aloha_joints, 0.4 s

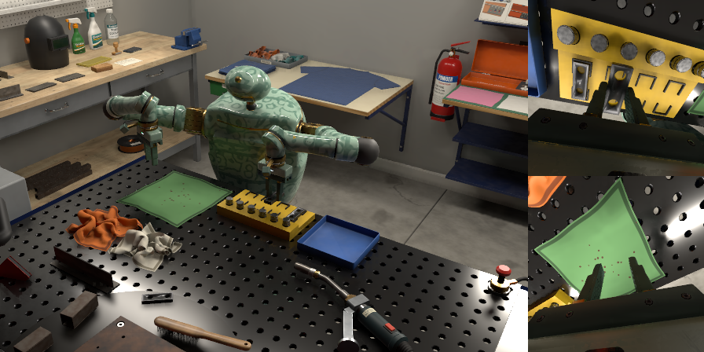R joints 132 67 -85 126 -116 136 -133, 406 -287 151, 0 0 -100, -58 -81 0, 42. L joints 127 49 -90 130 147 -114 104, 410 180 93, 1 0 -100, -26 -97 0, 29. Torso joints 171. Base. Camera 1964 664 1026, -84 -28 -47, -32 95 1
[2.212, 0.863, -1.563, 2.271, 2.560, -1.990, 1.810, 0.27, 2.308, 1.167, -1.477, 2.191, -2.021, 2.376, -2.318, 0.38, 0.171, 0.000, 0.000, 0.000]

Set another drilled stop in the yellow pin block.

[2.137, 0.928, -1.588, 2.407, 2.444, -1.927, 1.838, 0.14, 2.310, 1.167, -1.477, 2.192, -2.022, 2.377, -2.317, 0.38, 0.171, 0.000, 0.000, 0.000]
